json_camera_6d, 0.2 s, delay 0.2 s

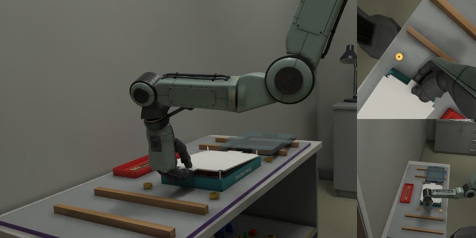R 24 135 1104, 50 42 75, -26 91 -33, 0, tips 19 48 147, 30 64 150, 8 65 149, -13 40 81. Base. Camera 370, -6 -99 -15
{"arm": {"position": [0.024, 0.135, 1.104], "rotation": [0.824, 0.026, -0.565, -0.256, 0.908, -0.332], "gripper": 0.000, "thumb": [0.019, 0.048, 0.147], "index": [0.030, 0.064, 0.150], "middle": [0.008, 0.065, 0.149], "ring": [-0.013, 0.040, 0.081]}, "base": [0.000, 0.000, 0.000]}

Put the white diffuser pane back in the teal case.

{"arm": {"position": [0.024, 0.149, 1.105], "rotation": [0.824, 0.026, -0.566, -0.262, 0.903, -0.341], "gripper": 0.000, "thumb": [0.028, 0.094, 0.120], "index": [0.025, 0.039, 0.136], "middle": [0.006, 0.042, 0.135], "ring": [-0.013, 0.040, 0.081]}, "base": [0.000, 0.000, 0.000]}
